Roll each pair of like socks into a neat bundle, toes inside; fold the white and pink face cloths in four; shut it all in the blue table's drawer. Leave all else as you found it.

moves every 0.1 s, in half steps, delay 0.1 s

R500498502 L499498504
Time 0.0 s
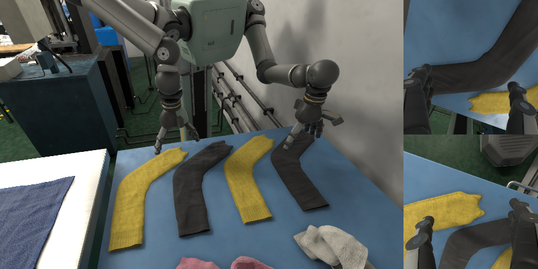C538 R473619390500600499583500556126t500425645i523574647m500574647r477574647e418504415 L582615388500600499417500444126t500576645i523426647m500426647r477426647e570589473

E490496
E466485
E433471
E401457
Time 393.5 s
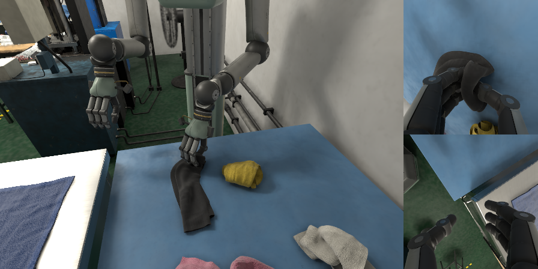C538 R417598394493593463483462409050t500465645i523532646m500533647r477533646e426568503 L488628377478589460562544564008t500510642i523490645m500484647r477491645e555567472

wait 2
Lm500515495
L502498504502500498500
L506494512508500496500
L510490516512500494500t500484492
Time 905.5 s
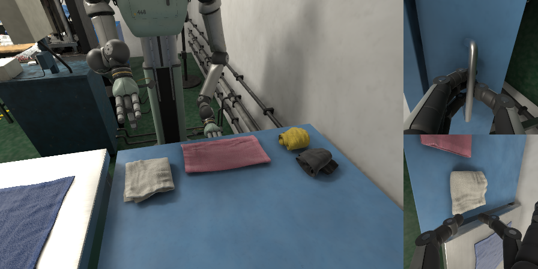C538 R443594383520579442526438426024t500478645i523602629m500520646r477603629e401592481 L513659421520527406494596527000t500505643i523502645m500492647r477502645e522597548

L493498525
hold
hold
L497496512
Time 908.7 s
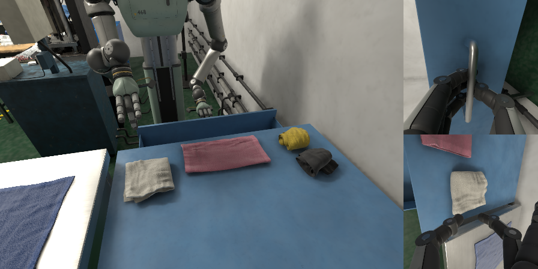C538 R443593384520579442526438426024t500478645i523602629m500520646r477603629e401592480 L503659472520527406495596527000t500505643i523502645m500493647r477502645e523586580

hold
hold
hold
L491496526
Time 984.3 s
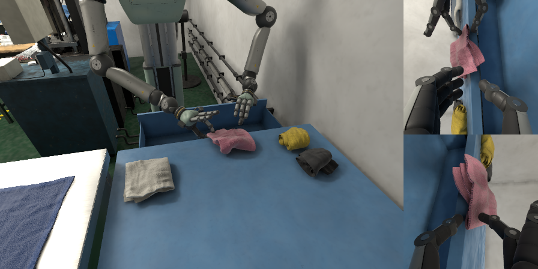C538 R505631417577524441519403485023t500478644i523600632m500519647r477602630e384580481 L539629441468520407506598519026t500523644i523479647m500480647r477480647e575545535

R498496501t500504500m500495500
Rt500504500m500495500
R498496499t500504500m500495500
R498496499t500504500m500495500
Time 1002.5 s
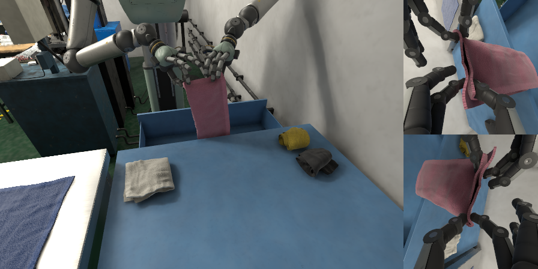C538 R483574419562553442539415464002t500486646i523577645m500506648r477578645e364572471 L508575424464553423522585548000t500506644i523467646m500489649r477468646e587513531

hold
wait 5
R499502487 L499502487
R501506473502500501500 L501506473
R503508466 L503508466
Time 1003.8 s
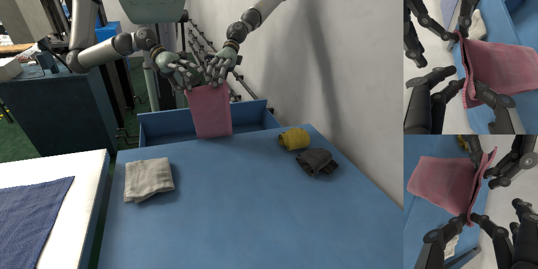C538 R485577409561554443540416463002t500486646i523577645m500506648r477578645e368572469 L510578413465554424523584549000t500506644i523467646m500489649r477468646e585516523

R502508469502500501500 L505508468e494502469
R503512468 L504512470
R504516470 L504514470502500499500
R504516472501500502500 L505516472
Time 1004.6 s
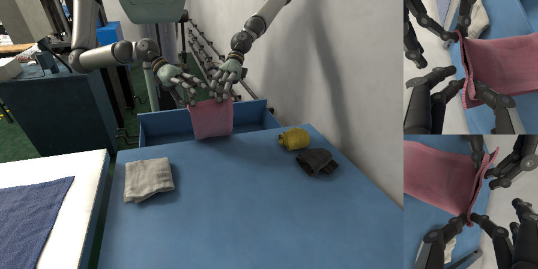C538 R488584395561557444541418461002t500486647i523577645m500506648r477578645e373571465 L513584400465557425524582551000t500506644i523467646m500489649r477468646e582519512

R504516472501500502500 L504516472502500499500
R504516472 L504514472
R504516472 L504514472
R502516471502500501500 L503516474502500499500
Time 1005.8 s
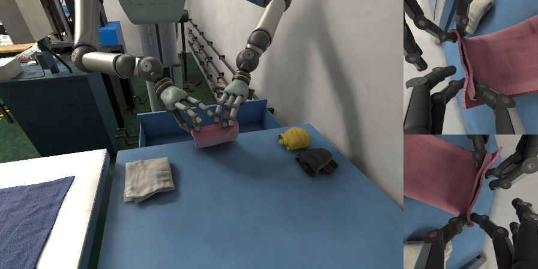C538 R491594378558560445544420458002t500486647i523577645m500506648r477578645e382566458 L516595382466561428526580555000t500506644i523467646m500489649r477468646e575524498

hold
hold
hold
hold
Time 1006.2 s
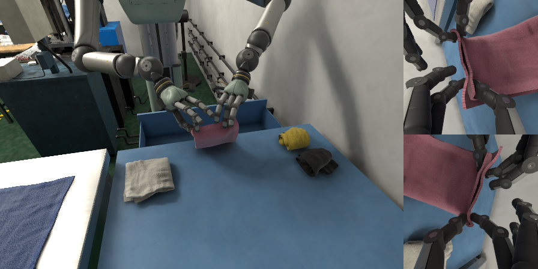C538 R491594378558560445544420459002t500486647i523577645m500506648r477578645e382566458 L516595383466561428526580555000t500506644i523467646m500489649r477468646e575524498

hold
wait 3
Ri500497500r500497500
Ri500491503r500493502
Ri500485505r500485505
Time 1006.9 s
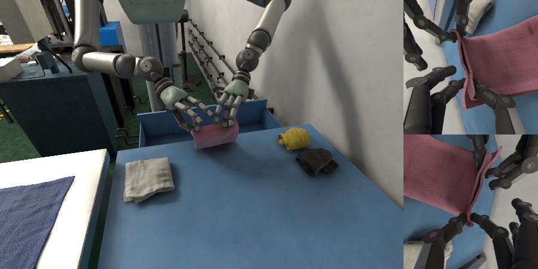C538 R491594378558560445544420459002t500486647i523574646m500506648r477575646e382566458 L516595383466561428526580555000t500506644i523467646m500489649r477468646e575524498

Ri500485504r500485505
Ri500485504r500485504
Ri500485503r500485503
Ri500485502r500485502
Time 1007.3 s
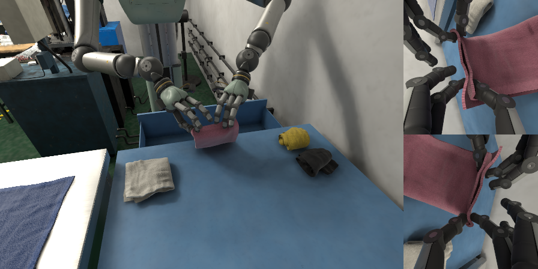C538 R491594378558560445544420459002t500486647i523556651m500506648r477558651e382566458 L516595383466561428526580555000t500506644i523467646m500489649r477468646e575524498

Ri500485501r500485502
Ri500485501r500485501
Ri500485500r500485500
Ri500487499r500488500
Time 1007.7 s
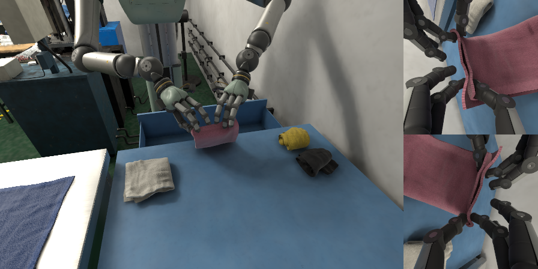C538 R491594378558560445544420459002t500486647i523539652m500506648r477540652e382566458 L516595383466561428526580555000t500506644i523467646m500489649r477468646e575524498

Rr500490499
R497496503i500494498r500493499 L497496503
R494490515i500495498r500495498 L496490515
R492484529i500495498r500496498 L492482529
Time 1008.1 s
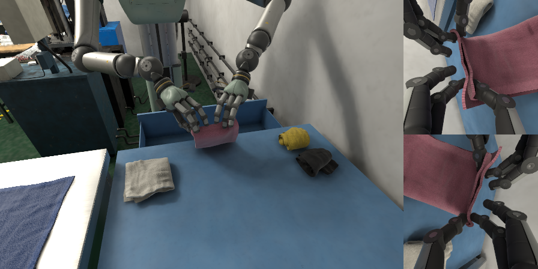C538 R491594379558560445544420459002t500486647i523529650m500506648r477530651e381567458 L516594384466561428526580555000t500506644i523467646m500489649r477468646e575523499

R490480537i500495498r500496498 L489480539498500501500
R489480539i500495498r500496498 L491480539
R492480537499500498500i500495498r500496498 L492480537
R490480535r500496498 L490480535
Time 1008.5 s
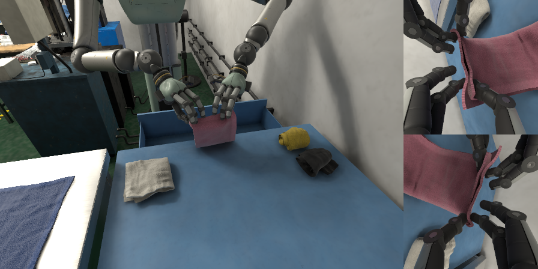C538 R490590387558560445543420459002t500486647i523523648m500506648r477525649e378569461 L514590392466559427525580554000t500506644i523467646m500489649r477468646e579522505

R490482535i500498499r500496498 L490480535
R490480535 L490480535
R492480537 L492480537
R492480537 L492480537498500499500
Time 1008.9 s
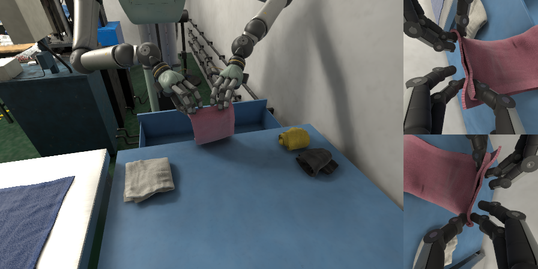C538 R488586394559559445543420459002t500486647i523521647m500506648r477521647e375571464 L513586399466560427525580554000t500506644i523467646m500489649r477468646e581520510

R490482537 L492480537
R490486537 L492484537
R491492539 L492492537
R493498540500498500500e483502510 L493498540e507490521
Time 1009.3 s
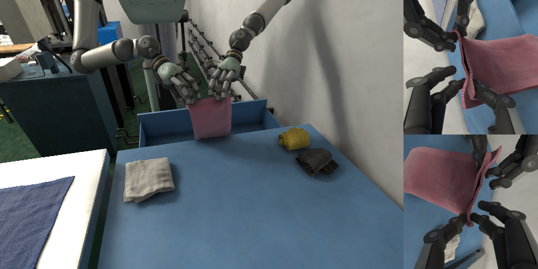C538 R487583402559559445543419459002t500486647i523521647m500506648r477521647e373572467 L512584407466559427525581553000t500506644i523467646m500489649r477468646e583518516

R493502540e481502509 L493502540e507490521
R493502540 L493502540
R493502540 L493502542500502500500
R493502542 L495502542
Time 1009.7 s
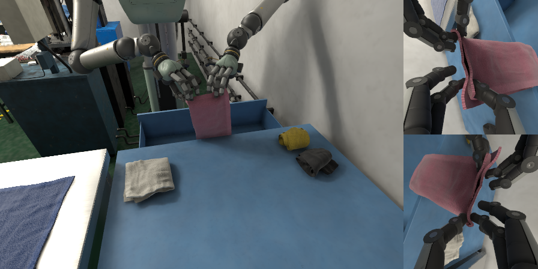C538 R486584410559559445543420460002t500486647i523521647m500506648r477521647e369573470 L510584415466559427526581553000t500506644i523467646m500489649r477468646e585516521

R495502542 L493502540
R493502540500498500500 L493502542
R493502540 L493500540
R493502542 L493502540
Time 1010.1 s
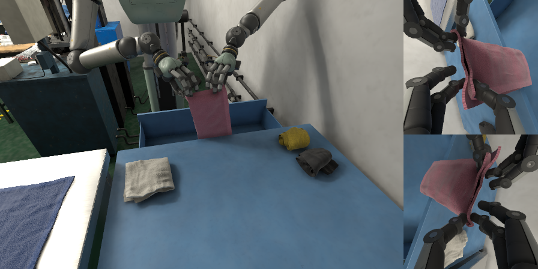C538 R485585419560559446544420460002t500486647i523521647m500506648r477521647e366573472 L510585424465559427526581553000t500506644i523467646m500489649r477468646e586515527

R493502542 L493502542500502500500
R493502540 L495504542
R493506540 L495508540
R494514538500498500500 L494512538
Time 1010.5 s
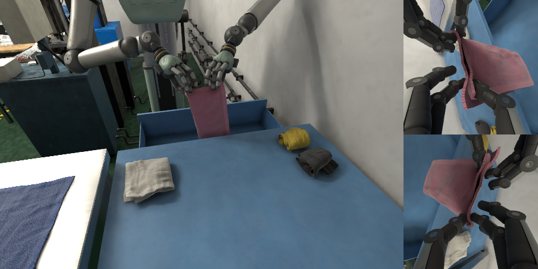C538 R484586427560559446544420460002t500486647i523521647m500506648r477521647e362573473 L509586432465559427526581553000t500506644i523467646m500489649r477468646e587514533

R494516538 L492514537502502499500
R494516538 L494514536
R494514538502500501500 L494514536
R494514538e494492490 L494516538502500501500
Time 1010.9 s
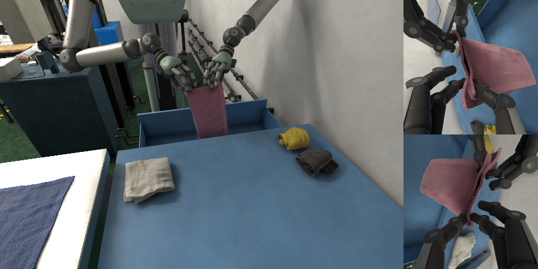C538 R483590435560560447544420460002t500486647i523521647m500506648r477521647e359571472 L508590440464560428527580553000t500506644i523467646m500489649r477468646e587514537

R494514538501498502500e495490486 L494516538502500499500
R492516535e497492487 L492514537
R494516536 L492514535502502499500
R494516538502500501500 L494516536
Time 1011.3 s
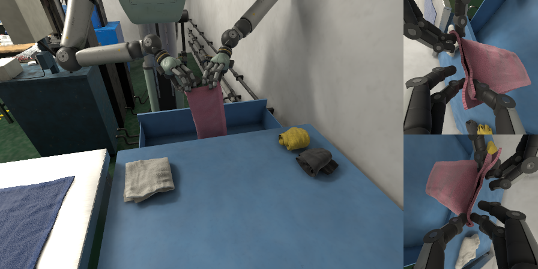C538 R482593442560561448546421459002t500486647i523521647m500506648r477521647e358569469 L507594447464561429528579555000t500506644i523467646m500489649r477468646e587513540

R494516538501500502500 L494516536
R492520535501498502500 L492520535502500499500
R493524531501498502500 L492524531502502499500
R493528527501498502500 L493526527502502499500
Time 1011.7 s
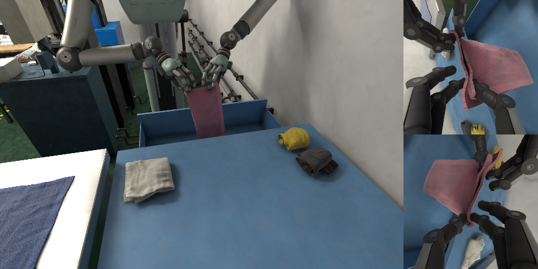C538 R481598450559563449547422459002t500486647i523521647m500506648r477521647e360569468 L506598454464562431529578555000t500506644i523467646m500489649r477468646e587514542

R493528525501498502500 L493528527503502497500
R493526525503498503500 L493526525503502497500
R495516519 L495516517
hold
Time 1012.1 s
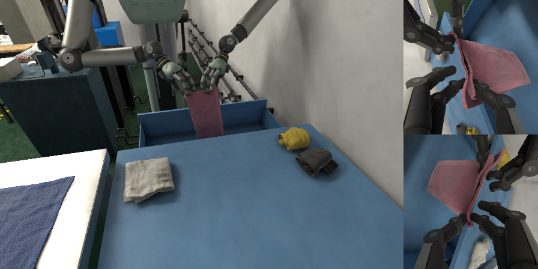C538 R480603454559564451549424458002t500486647i523521647m500506648r477521647e360570470 L505604459464564432530577556000t500506644i523467646m500489649r477468646e586516542

hold
hold
hold
hold
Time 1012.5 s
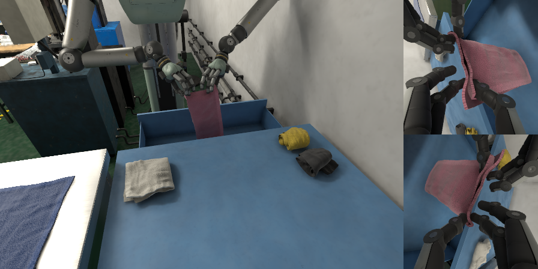C538 R480604454559565451549424458002t500486647i523521647m500506648r477521647e360570470 L505604459464564432530577556000t500506644i523467646m500489649r477468646e586516542

hold
hold
R498498501
hold
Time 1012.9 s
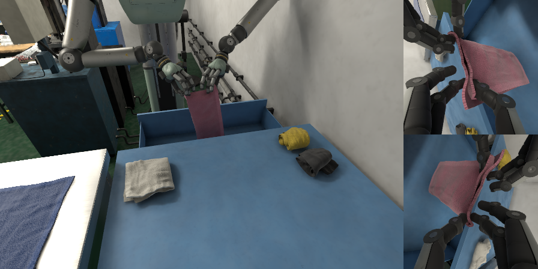C538 R480604454559565451549424458002t500486647i523521647m500506648r477521647e360570470 L505604459464564432530577556000t500506644i523467646m500489649r477468646e586516542

hold
hold
hold
hold
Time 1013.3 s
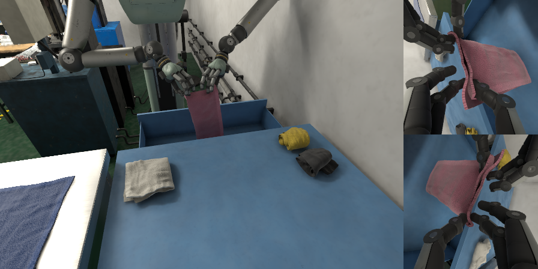C538 R480603454559565451549424458002t500486647i523521647m500506648r477521647e360570470 L505604459464564432530577556000t500506644i523467646m500489649r477468646e586516542

hold
hold
hold
hold
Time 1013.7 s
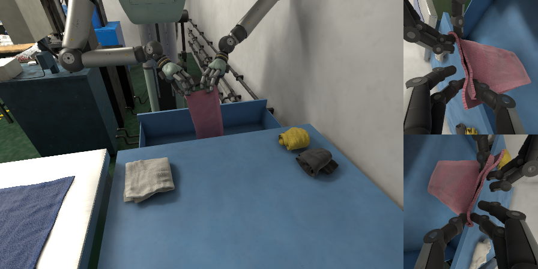C538 R480604454559565451549424458002t500486647i523521647m500506648r477521647e360570470 L505604459464564432530577556000t500506644i523467646m500489649r477468646e586516542

hold
hold
hold
hold
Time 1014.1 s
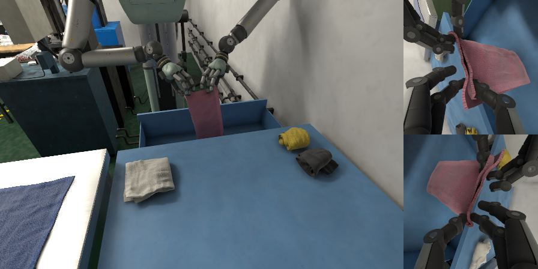C538 R480604454559565451549424458002t500486647i523521647m500506648r477521647e360570470 L505604459464564432530577556000t500506644i523467646m500489649r477468646e586516542

hold
hold
hold
hold
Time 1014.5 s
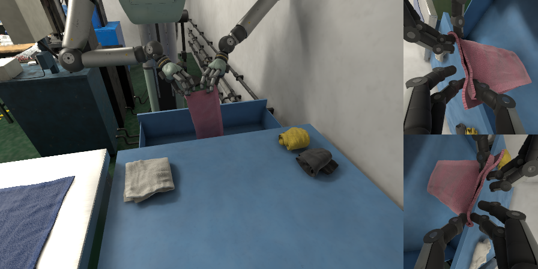C538 R480604454559565451549424458002t500486647i523521647m500506648r477521647e360570470 L505604459464564432530577556000t500506644i523467646m500489649r477468646e586516542

hold
hold
hold
R500508494 L500508494502500499500
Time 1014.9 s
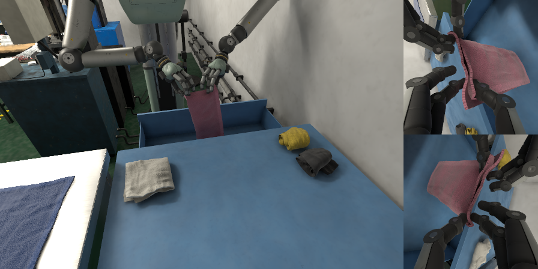C538 R480604454559565451549424458002t500486647i523521647m500506648r477521647e360570470 L505604459464564432530577556000t500506644i523467646m500489649r477468646e586516542

R500518485501500502500 L502518484
R501520480503500505500 L502520478502500499500
R502518476 L502518476505502497500
R502516476501498502500 L503514474e499506473
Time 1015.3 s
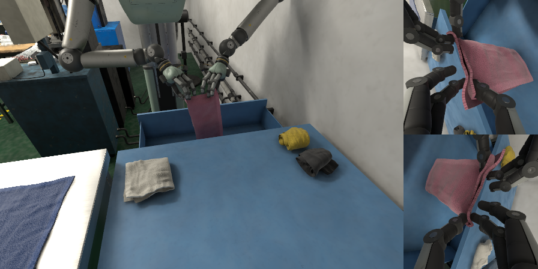C538 R481608450557566452551425457002t500486647i523521647m500506648r477521647e359571472 L506608454464566434532575558000t500506644i523467646m500489649r477468646e586519538

R502516478503498503500 L504514476502502499500
R502514478503498503500e498502506 L502514476503502497500
R502516478e501500502 L502516478505502497500
R502518478501498502500e503502503 L504518478
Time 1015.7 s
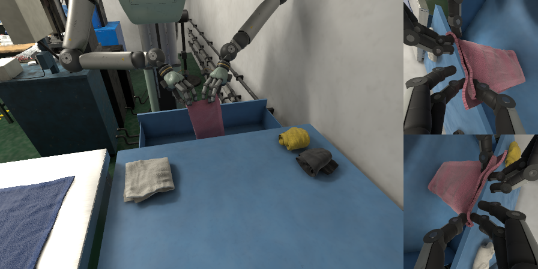C538 R482611444556568454553427457002t500486647i523521647m500506648r477521647e359571473 L507612449464568436533573560000t500506644i523467646m500489649r477468646e585520533

R501520480503498503500e507506504 L502518478503500497500
R501518480503498503500 L501518480505502497500
R502518478503498503500 L501518480505502497500
R504518478 L503518480
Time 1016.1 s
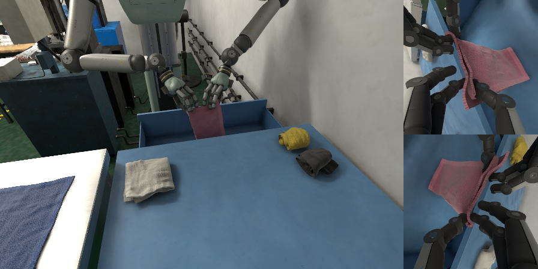C538 R483616439555571456555430456002t500486647i523521647m500506648r477521647e360573473 L508616444465571439535571561000t500506644i523467646m500489649r477468646e584523528

R503518480501498502500 L504518478503500497500
R501520482503498503500 L503520480503502497500
R501522482503498503500 L501520482502502499500
R502524484 L503522482502500499500
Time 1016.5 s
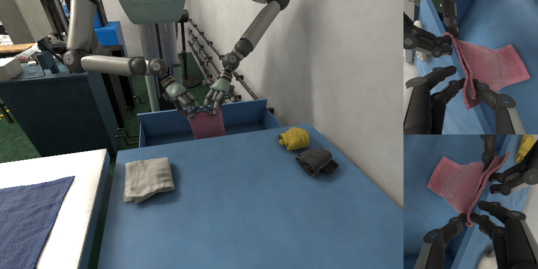C538 R484621435554573458557432455002t500486647i523521647m500506648r477521647e363573473 L509621439465572441537569562000t500506644i523467646m500489649r477468646e583526524

R502522484501500502500 L502522484505500497500
R500522484503500505500 L502522484505502497500
R501522482503498505500 L500522484503502497500
R500522484 L502524486503502497500
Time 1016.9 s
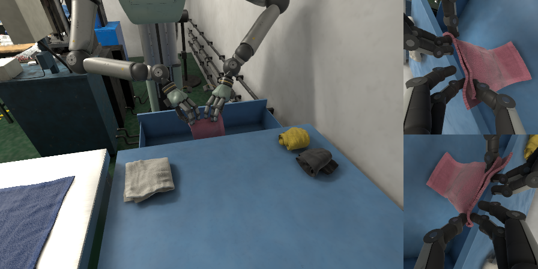C538 R485626431553575460560434454002t500486647i523521647m500506648r477521647e366574473 L509626435466575443538566564000t500506644i523467646m500489649r477468646e581529519

R500524485501498502500 L502524486
R499526487501500502500 L501524488502500499500
R501526490503500503500 L498526491505500497500
R500526492503500503500 L500528492
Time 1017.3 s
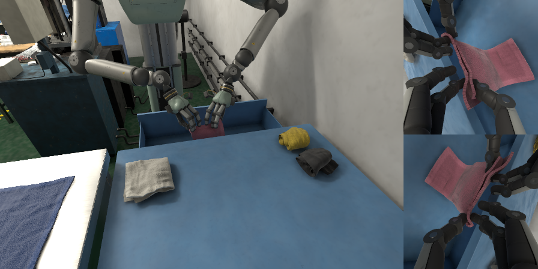C538 R485632428551577462561436453002t500486647i523521647m500506648r477521647e369574472 L510632432467577445540564566000t500506644i523467646m500489649r477468646e579532515

R500526492501500504500 L501528490503500497500
R500528492501500504500 L500526492503500497500
R500526492503500503500e515498492 L500524492503500497500e488508476
R497516495 L501516496
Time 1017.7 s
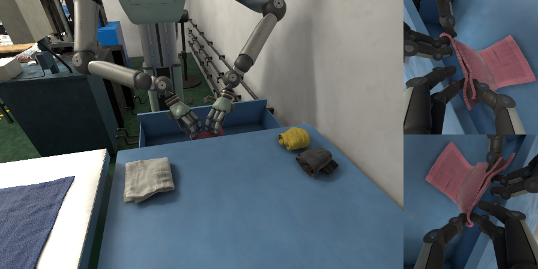C538 R486638425549579463563438452002t500486647i523521647m500506648r477521647e372575471 L510639430468578447541562567000t500506644i523467646m500489649r477468646e576535511

hold
hold
hold
hold
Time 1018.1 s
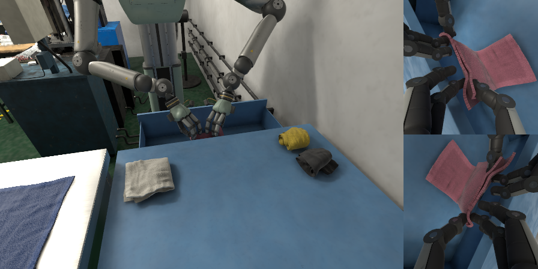C538 R486639425549579463563439452002t500486647i523521647m500506648r477521647e372574471 L510639430468579447541562567000t500506644i523467646m500489649r477468646e576535511

hold
hold
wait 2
R503508505 L503508505
R508520508 L509520507502500499500
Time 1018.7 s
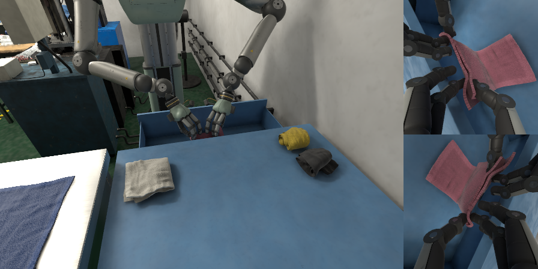C538 R486640425549579463563439452002t500486647i523521647m500506648r477521647e373575471 L511640430468579447541562567000t500506644i523467646m500489649r477468646e576535511

R512526509499500502500 L512526508
R511526507 L512524508
R510526509 L510524509
R509524511502500501500 L510524509502500499500
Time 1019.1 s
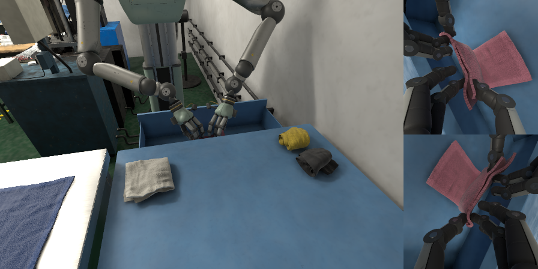C538 R489646427548579463563439452002t500486647i523521647m500506648r477521647e377576472 L514646431468579448541561568000t500506644i523467646m500489649r477468646e575537511

R509522511 L510524509
R507524512 L510524509
R506524514501500502500 L509524513
R508522517 L508522515501500498500
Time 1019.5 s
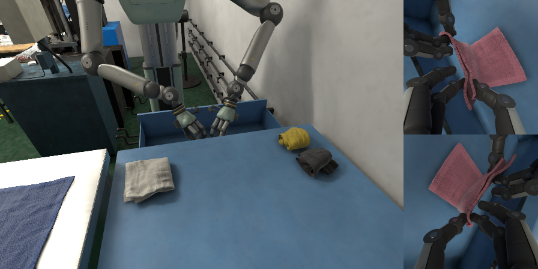C538 R491652429548580464564440451002t500486647i523521647m500506648r477521647e381577474 L516652433469580449541560568000t500506644i523467646m500489649r477468646e574540511

R508522517 L508522515
R508522517 L508522515
R506524514 L508522515502500499500
R506522516 L509522513
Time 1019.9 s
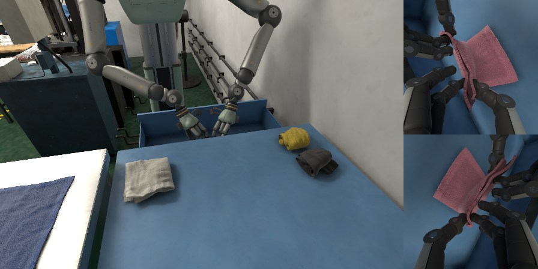C538 R494657432547581464564441451002t500486647i523521647m500506648r477521647e384578475 L518657436469581449542559569000t500506644i523467646m500489649r477468646e573542512

R505522518501500502500 L506524514
R502524517 L504524516
R501524519 L503522518502500499500
R501524519 L503522518e493508494
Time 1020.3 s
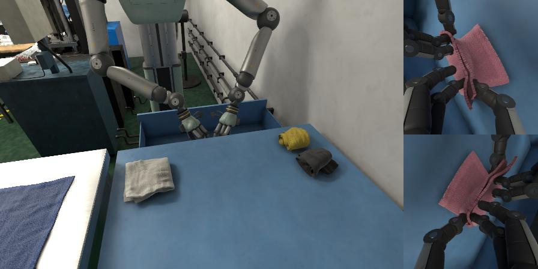C538 R495663436546581465565442451002t500486647i523521647m500506648r477521647e387579477 L520663439469581450542558569000t500506644i523467646m500489649r477468646e571544513

R502522517502500501500 L502522515
R500522516501500502500 L502522515501498498500
R499512510 L501512511
R498502506
